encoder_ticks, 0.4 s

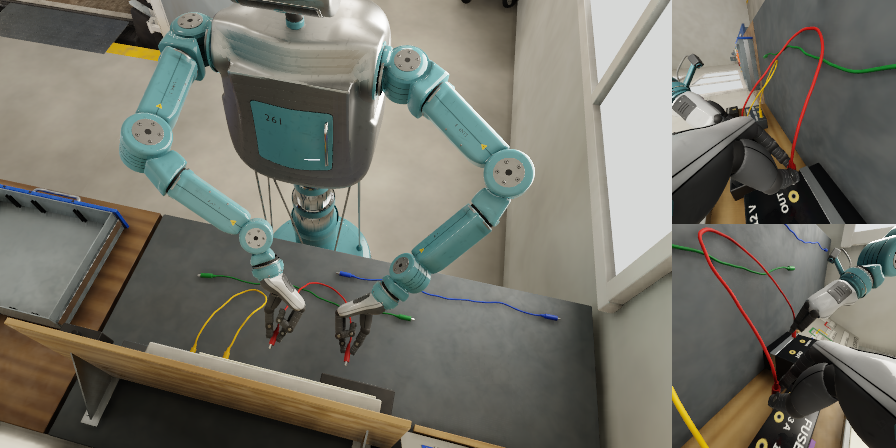R joints 94 1 -117 80 36 -37 7, 570 85 997, 77 -16 -62, 2 97 -23, 0, tips 16 36 125, 16 57 127, 7 45 63. L joints 80 58 -113 98 -44 -4 54, 545 241 942, 80 4 -60, -1 100 5, 0, tips 16 -36 125, 16 -57 127, 6 -44 63. Torso joints 391. Base. Camera 840 281 1947, -51 -12 -85, -24 97 0
3115,2062,715,2959,2453,1631,2130,0,16,36,125,16,57,127,7,45,63,2959,2709,760,3166,1547,2001,2662,0,16,-36,125,16,-57,127,6,-44,63,391,0,0,2048

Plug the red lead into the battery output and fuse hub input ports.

3119,2052,709,2936,2473,1660,2106,0,16,45,122,18,46,124,7,45,64,2934,2700,791,3144,1548,2013,2653,0,16,-46,122,17,-47,124,6,-45,63,391,0,0,2048
